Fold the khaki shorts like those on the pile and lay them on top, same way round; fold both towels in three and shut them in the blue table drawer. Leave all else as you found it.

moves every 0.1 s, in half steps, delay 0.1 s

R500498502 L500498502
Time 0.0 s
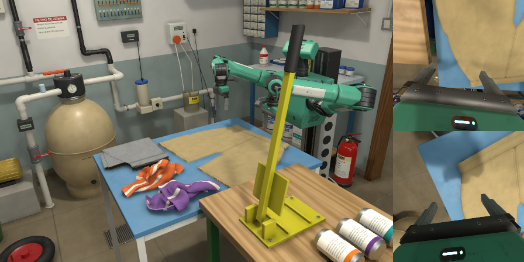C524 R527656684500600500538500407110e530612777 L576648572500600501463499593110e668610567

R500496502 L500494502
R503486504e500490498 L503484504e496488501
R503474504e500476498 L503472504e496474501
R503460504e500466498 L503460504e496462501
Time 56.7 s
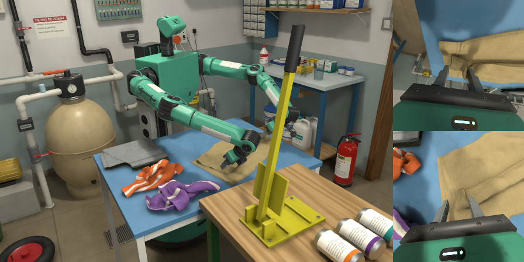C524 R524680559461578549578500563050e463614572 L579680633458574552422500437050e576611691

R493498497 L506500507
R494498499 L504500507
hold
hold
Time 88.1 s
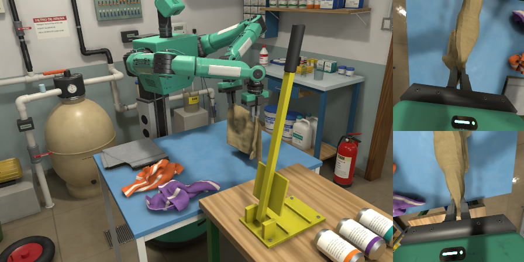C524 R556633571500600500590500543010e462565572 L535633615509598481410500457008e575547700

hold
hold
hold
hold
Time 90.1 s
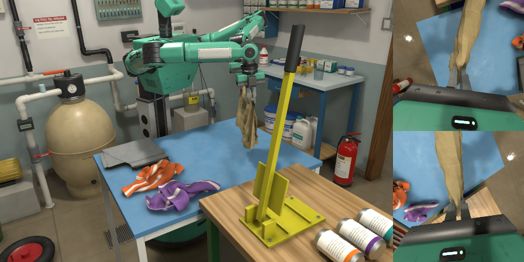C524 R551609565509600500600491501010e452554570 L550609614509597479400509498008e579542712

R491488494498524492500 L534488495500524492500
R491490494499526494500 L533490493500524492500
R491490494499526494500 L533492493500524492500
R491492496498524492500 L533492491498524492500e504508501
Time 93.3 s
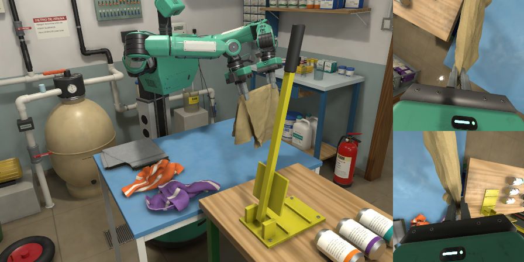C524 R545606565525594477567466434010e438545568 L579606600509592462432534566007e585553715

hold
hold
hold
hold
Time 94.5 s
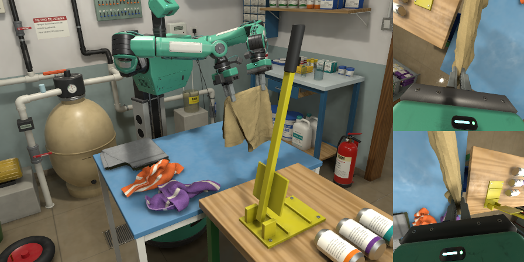C524 R522606561524594476564466431010e414545569 L558606594507592461436534569007e570553708

B453462470
B450459468
B448458466
B448455469
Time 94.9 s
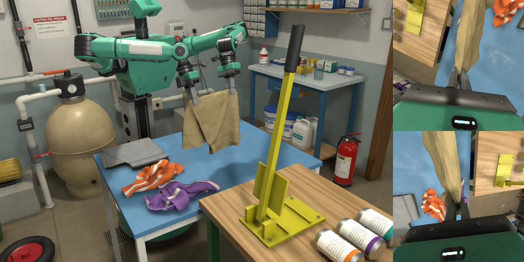C524 R488606555521594474557466425010e384545573 L526607585503592461442533574007e549553700

B447455471
B449459467
B453464467
B461470474
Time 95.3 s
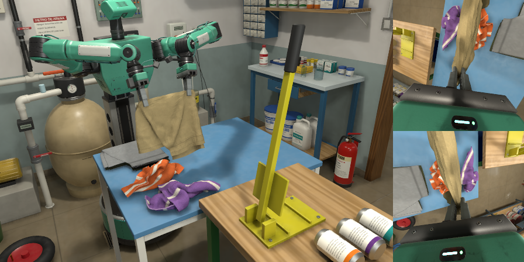C524 R437604554521594472549465420010e340545580 L477604581501592460450535579007e518552691

B466477478
B471485484
B482488488
L484502483502500498500 B493491494
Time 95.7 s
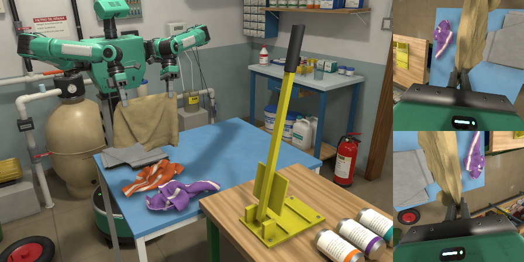C524 R414605558517594470545466418010e312547590 L457605582498592460454534582007e494554685

L505504493
hold
hold
hold
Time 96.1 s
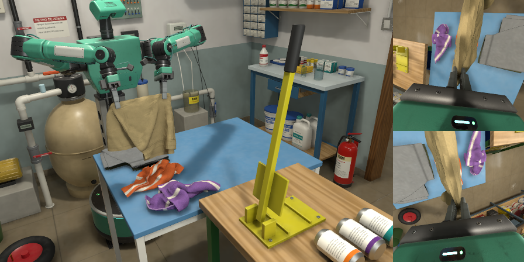C524 R414606557517594470545466418010e312547589 L457606580497592461454534582007e493554685

L489498496
hold
hold
hold
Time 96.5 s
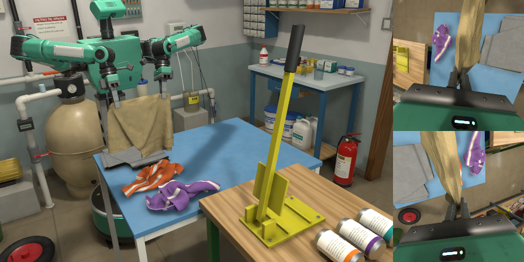C524 R412605556517594470545466418010e311547589 L455605580498592461455534582007e493554684

R502504498 L504504497500500500500
hold
hold
hold
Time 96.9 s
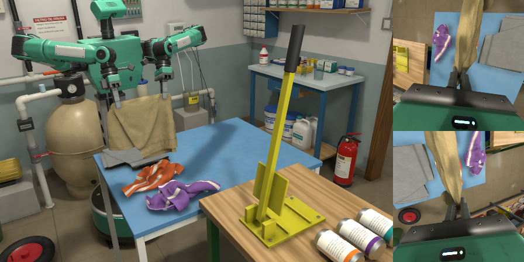C524 R413605556517594470545466418010e311547589 L455606580497592461455534582007e493554684

L499502496
hold
hold
hold
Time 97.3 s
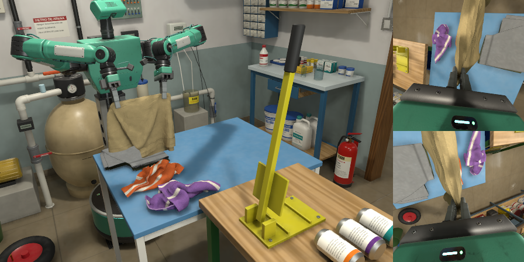C524 R413605556517594470545466418010e311547589 L455606580497592460455534582007e493554684

L499502496
hold
hold
hold
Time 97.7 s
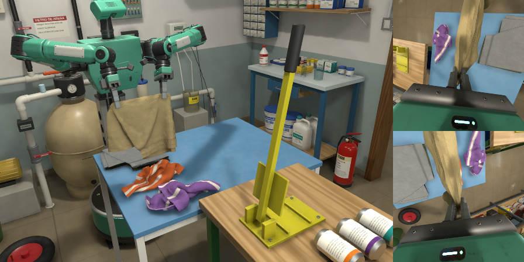C524 R413605556517594470545466418010e311547589 L455606580497592460455534582007e493554684

hold
hold
hold
hold
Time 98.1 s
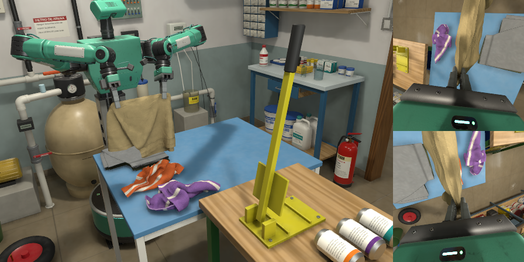C524 R413605556517594470545466418010e311547589 L455606580497592460455534582007e493554684

hold
hold
hold
hold
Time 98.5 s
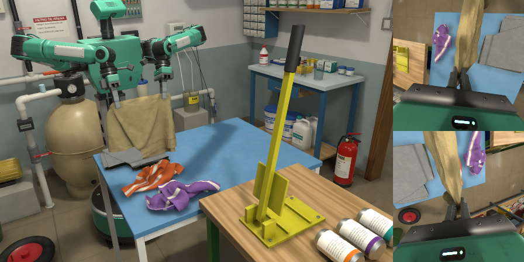C524 R413605556517594470545466418010e311547589 L455606580497592460455534582007e493554684

hold
hold
hold
hold
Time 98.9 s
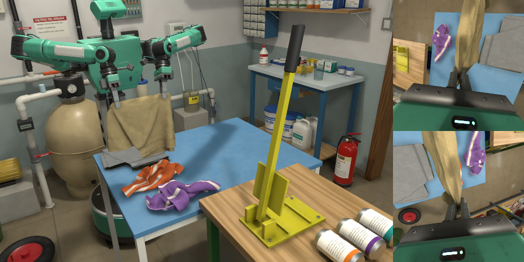C524 R413605556517594470545466418010e311547589 L455606580497592460455534582007e493554684

hold
hold
hold
hold
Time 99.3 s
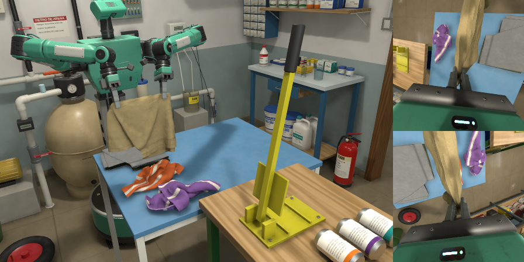C524 R413605556517594470545466418010e311547589 L455606580497592460455534582007e493554684

hold
hold
hold
hold
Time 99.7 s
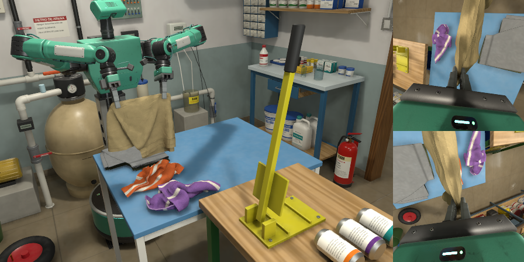C524 R413605556517594470545466418010e311547589 L455606580497592460455534582007e493554684

hold
hold
hold
hold
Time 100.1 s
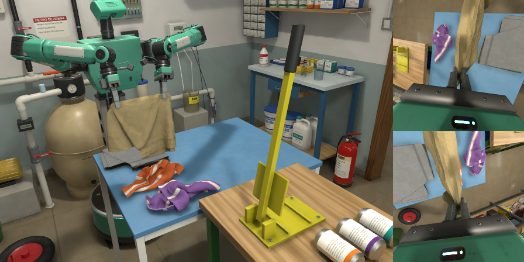C524 R413605556517594470545466418010e311547589 L455606580497592460455534582007e493554684

hold
R503506485498500498500 L505506487498500498500
R509512474495500497500 L511510475495500497500
R515520462493500495500 L517520464493500495500
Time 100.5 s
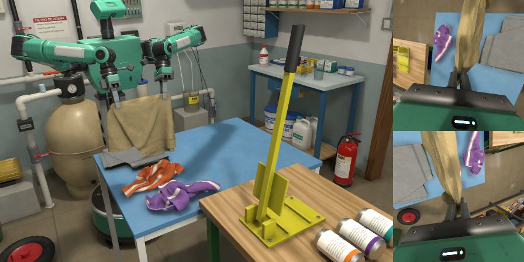C524 R414606554518593469545464418010e312548589 L456606578498591459455536582007e492555683

R516528458489500496500 L520530457491500494500
R511540465487500495500 L517538464488500492500
R505548476484502493500 L510544478486500491500e517512515
R497548495484500493500 L501548496486500491500e523506524
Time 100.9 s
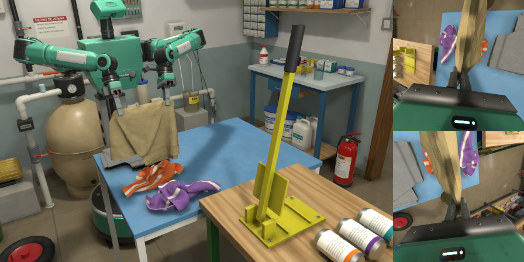C524 R417612548521590462543457421010e313550588 L459612572502588453456543579007e491558681

R489548508486500493500 L494548509488500492500
R487546517489500494500 L488546519489500494500
R486546521491500494500 L486546521489500494500
R486546521491500494500e494502499 L488546523491500494500
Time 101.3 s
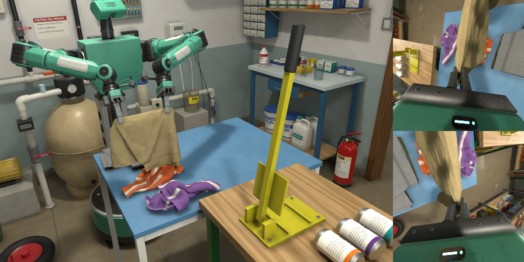C524 R415623552526584453541446426010e309554587 L457623575507582444459554574007e495561684

R484546522491500496500e500500500 L486546523491500494500
R482546524489500496500 L484546524491500494500
R482546524489502494500 L484544524491500494500
R482544524489502494500 L485542526490500492500e521514522
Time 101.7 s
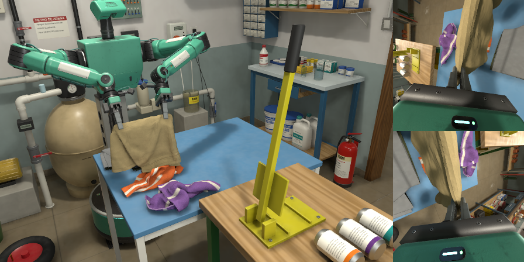C524 R412632557529579447538439430010e307557586 L454631580510578438461560570007e498564686

R483542526489500494500 L485542526488500492500e521516522
R483542528491500494500 L483542526489500494500e521520522
R483540526491500494500 L483540528491500496500
R486530519491500496500 L486530521493500495500
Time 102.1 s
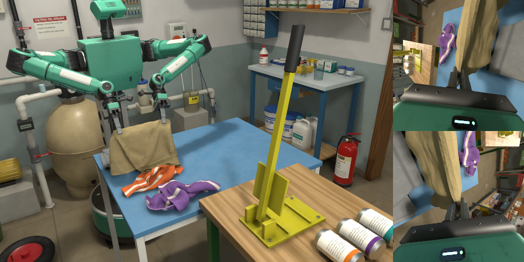C524 R409639563532575442535433434010e305561586 L451639586513573433464567565007e499568687

R491522514 L490522512495500497500
R495512505 L495512505
R498508500500500500500
hold
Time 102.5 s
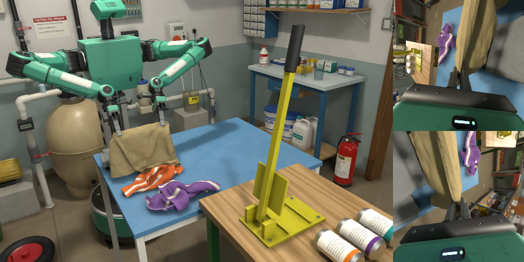C524 R407642566533572439535431437010e304564585 L450642589514571431465569563007e500571688

hold
hold
hold
R499504494 L501504494
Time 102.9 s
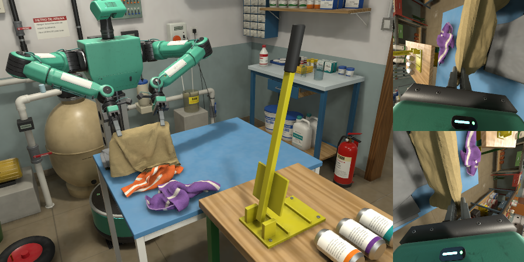C524 R407642566533572439535431437010e304564585 L450642589514571431465569563007e500571688

R498506492 L500506492
R496508491 L500508492
hold
hold
